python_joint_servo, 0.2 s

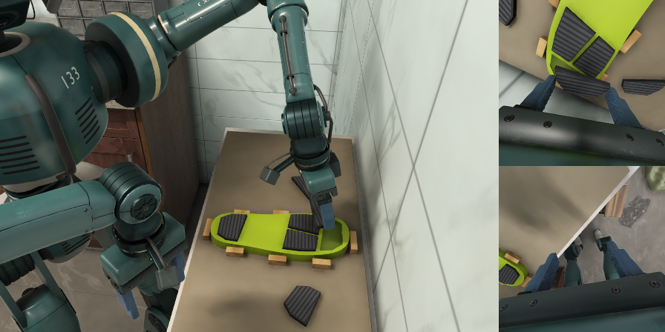R joints 107 19 -105 107 -77 76 85, 388 -23 122, 0 0 -100, -3 -100 0, 77. L joints -47 133 30 110 95 -57 -77, 464 320 93, 18 15 -97, -78 63 -5, 79. Torso joints 435. Base. Camera 745 -205 683, -51 57 -64, 75 66 -1
right.servo_j([1.876, 0.337, -1.839, 1.865, -1.336, 1.331, 1.490])
right.gripper.move(0.077)
left.servo_j([-0.820, 2.328, 0.515, 1.926, 1.652, -1.000, -1.352])
left.gripper.move(0.079)
torso.move(0.435)
base.move(0.000, 0.000, 0.000)

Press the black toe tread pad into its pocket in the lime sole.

left.servo_j([-0.865, 2.362, 0.533, 1.872, 1.608, -0.957, -1.554])
left.gripper.move(0.073)
